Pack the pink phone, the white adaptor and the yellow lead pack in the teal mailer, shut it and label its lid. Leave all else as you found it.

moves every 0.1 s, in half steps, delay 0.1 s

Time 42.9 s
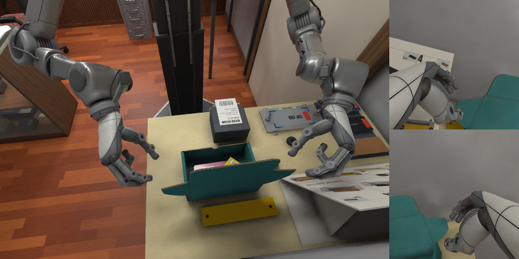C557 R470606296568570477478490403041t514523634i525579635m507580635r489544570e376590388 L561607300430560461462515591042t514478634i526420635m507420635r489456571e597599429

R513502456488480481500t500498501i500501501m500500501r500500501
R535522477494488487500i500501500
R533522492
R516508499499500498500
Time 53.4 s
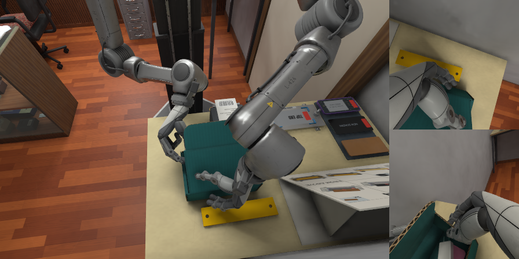C557 R490628313542560431410519462003t517540635i526560635m507559637r489545563e426615407 L505630290422557526458422545070t512492634i526406635m507406635r489456571e575562368

R491494519t500499500m500501500
R482490535t500497500i500503500m500503500e481502519 L499498503
R465482541t499494500i500506500m500508499r500499502e465500523 Lt500499500
R453476536498500501500t499492500i500510500m500510499r500499505e457498524
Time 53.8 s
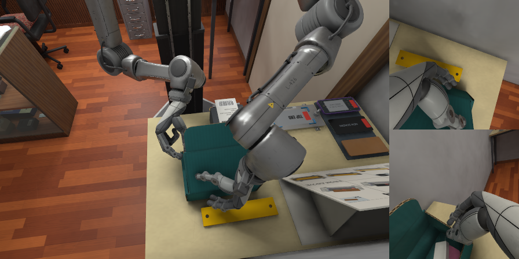C557 R488627317542560432410520462007t516538635i526562635m507561637r489545563e424615410 L506630290422557526458421545070t511493634i526406635m507406635r489456571e575562368

R456476526495494512500t499491499i500511500m500511499r500499506
R468476518493488523500t498490499i500512500m500510499r500499505
R488470514491484530500t498490499i500510500m500509499
R500464515489482533500t499494500i500506500m500506500r500500502
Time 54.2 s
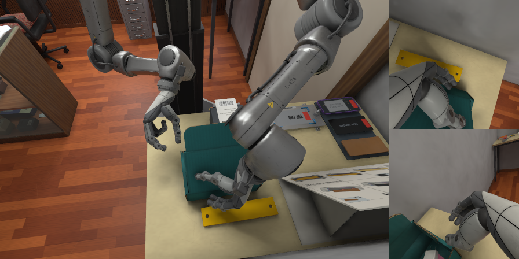C557 R480622322539562432410509456032t515527634i526576635m507575635r489543570e415615413 L505630290422557526458421545070t512492634i526406635m507406635r489456571e575562368

R509462516489480533500i500502500e481492466 Lt500499499
R514460517489480533500t500499500e482490464
R516458518489480531500i500499500e489490464
R518456517489480531500
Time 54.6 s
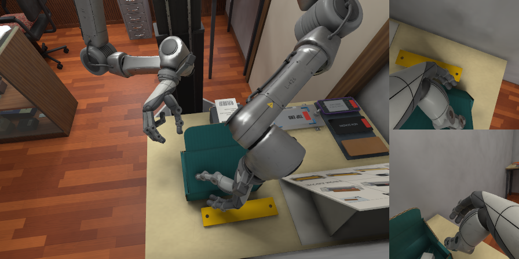C557 R481614325533566432418484445041t514523634i526580635m507579635r489544571e411613408 L505630290422557526458421545069t512492633i526406635m507406635r489456571e575562368

R518458517487480533500
R519460515487480533500 Lt500500501
R519462513489480531500
R518462511489478531500e490484455
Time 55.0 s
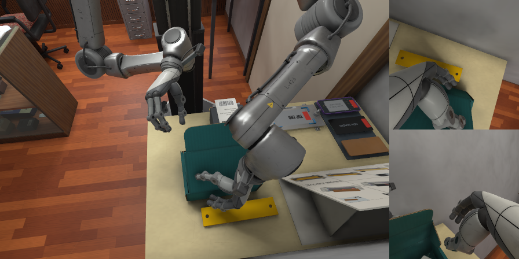C557 R485606328527567431433462436040t514522634i526579635m507579635r489544571e409611402 L505630290422557526458421545069t512492634i526406635m507406635r489456571e575562368

R519462509487478531500e489482451
R521464508487480531500e494482454
R525466505487480531500e501482456
R528468502487480533500e502480453
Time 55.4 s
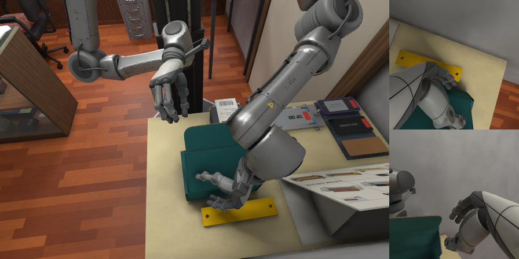C557 R489598330522567429454443432040t514522634i526579635m507579635r489544571e408608393 L505630290422557526458421545069t512492634i526406635m507406635r489456571e575562368

R529468499487480533500e503480451
R531468499489480531500e505478450
R532472496489480531500e507476450
R534476494487480531500e506474452
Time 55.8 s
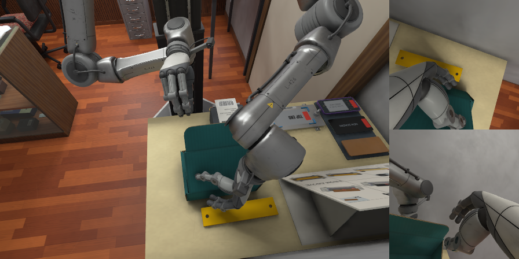C557 R495592329517565426479429433040t514522634i526579635m507579635r489544571e409604383 L505630290422557526458421545069t512492634i526406635m507406635r489456571e575562368

R531482492487482533500e504474453
R529488491489482531500e503472455
R532500482493486523500
R532510475495492512500
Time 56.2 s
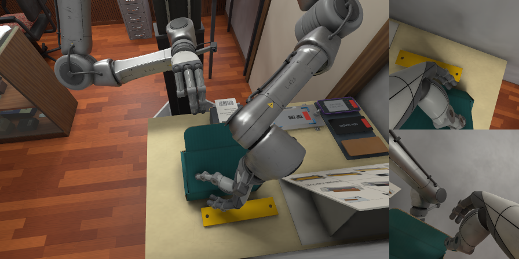C557 R501589326512562423504422438040t514522634i526579635m507579635r489544571e410599374 L505630290422557526458421545069t512492634i526406635m507406635r489456571e575562368

R524508482497496505500
hold
R501498502
hold
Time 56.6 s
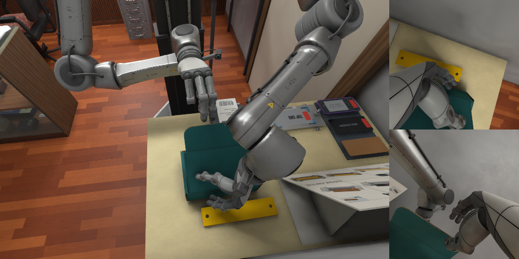C557 R505591323511561422509421439040t514522634i526579635m507579635r489544571e412598371 L505630290422557526458421545070t512492634i526406635m507406635r489456571e575562368

Lt500500499
hold
R501508497t500503500i500497500m500496500
R501522491498500501500t501504500i500496500m500495500
R502532485t501504500i500495500m500495500 L501498502502500499500
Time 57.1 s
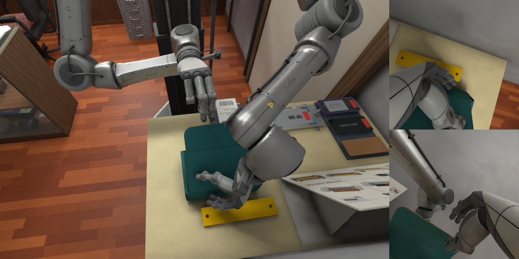C557 R505591322511561422509421439039t514523634i526578635m507578635r489544571e411598371 L505630290422557526458421545070t512492633i526406635m507406635r489456571e575562368

R502534480t501504500i500495500m500495500e497496497 Lt500500501
R503526484i500496500m500495500e500496494
R502512493t500503500i500495500m500495500e501496496
Rt501503500i500495500m500495500e501498497 L499498504t500499500
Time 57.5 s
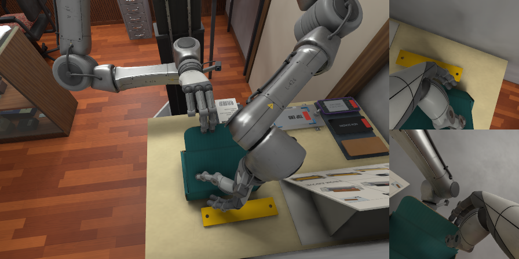C557 R505598319511561421509421440028t515528634i526572635m507571635r489544571e411597371 L505630290422557526457421544070t512492634i526406635m507406635r489456571e575562367

Rt501503500i500495500m500495500
Rt501504500i500495500m500495500
Ri500495500m500495500 L499498503502500499500
Rt501504500i500495500m500495500
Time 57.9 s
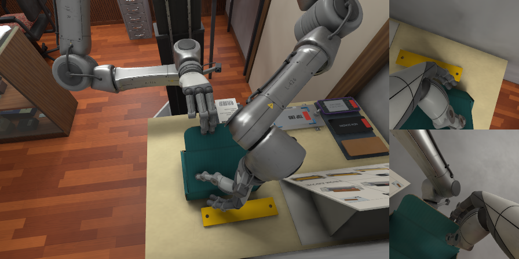C557 R505598318511561421509421440018t515531634i526566635m507565635r489544571e411597371 L505630290422557526457421544069t512492634i526406635m507406635r489456571e575562367

Rt501504500i500495500m500494500
Ri500495500m500499500
Rt501504501i500494500 L501498504500500500500
Ri500499499
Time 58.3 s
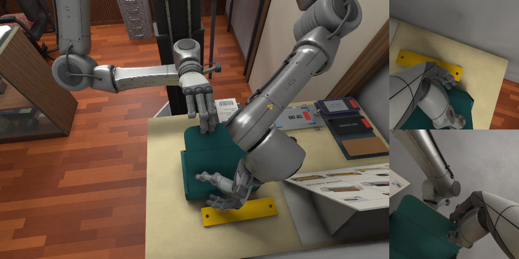C557 R505598318511561421509421440008t516536634i526561636m507560636r489544571e410597371 L505630290422557527457421543069t512492634i526406635m507406635r489456571e574562367

Rt501504500i499500499
R500498500493502498500t501506500 L501498497509500501500t500501500
R502498499480502496500t501506500 L502498493524500503500
R501498497469500495500t501505500 L500496492526500504500
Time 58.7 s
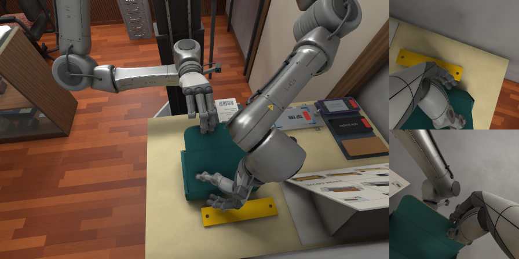C557 R505598318511560420508420441004t517541635i526560635m507561636r489544571e411597371 L506630290422556528458419541069t512492634i526406635m507406635r489456571e573561366

R501500496467498496500t501507497i499496499m499495498
R501500496467500496500t502519491i498488495m499489494r500500497e504490486 L499496503504500501500
R501502497467500496500t504531484i496481492m498483491 L502496506
R502504499467500496500t504533483i496481492m499483491r500500497
